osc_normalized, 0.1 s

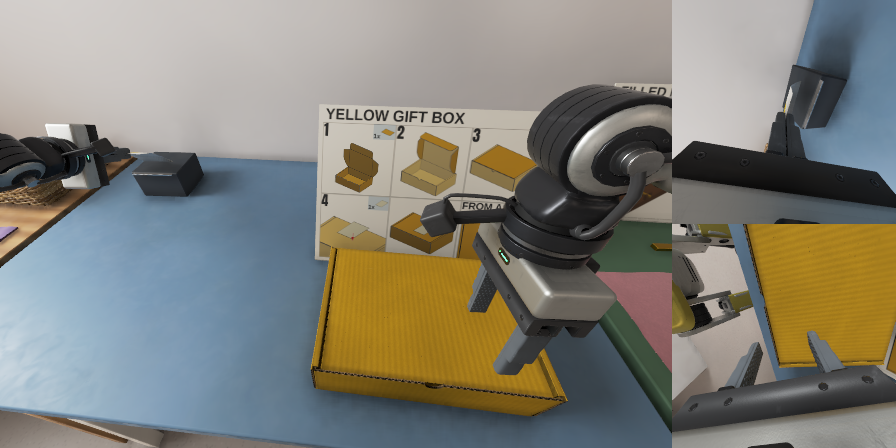R 266 -161 151, -15 -1 -99, 99 0 -15, 64. L 625 493 156, 91 2 -42, -42 0 -91, 0. Base. Head 3 43. Camera 123 4 437, 73 4 -68, 5 -100 0

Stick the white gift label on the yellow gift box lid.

[0.000, 0.000, 0.000, 0.000, 0.000, 0.000, -0.16, -0.071, -0.018, 0.085, -0.008, 0.011, -0.006, 1.00, 0.000, 0.000, 0.000, 0.000, 0.000]
